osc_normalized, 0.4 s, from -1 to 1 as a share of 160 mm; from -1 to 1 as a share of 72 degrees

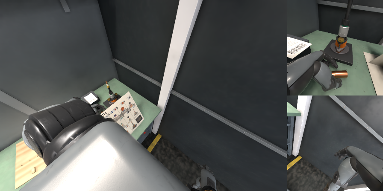R 287 -199 883, 0 1 -100, 100 0 0, 96, tips 17 -13 122, 29 106 123, 6 107 125, -18 107 121. L 192 602 821, 26 -61 -75, -84 -53 15, 21, tips 17 -20 124, 26 -72 125, 6 -44 75, -13 -40 67. Base. Head 40 52. Camera 108 49 1594, 48 40 -78, 64 -77 0

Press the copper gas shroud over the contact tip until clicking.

[0.000, 0.000, 0.000, 0.000, 0.000, 0.000, -1.00, 0.000, 0.000, 0.000, 0.000, 0.000, 0.000, 0.000, 0.000, 0.000, 0.000, 0.000, 0.000, -0.003, -0.001, -0.018, 0.000, 0.000, 0.000, 0.55, 0.000, 0.000, 0.000, 0.000, 0.000, 0.000, 0.000, 0.000, 0.000, 0.000, 0.000, 0.000, 0.000, 0.000, 0.000, 0.000, 0.000]
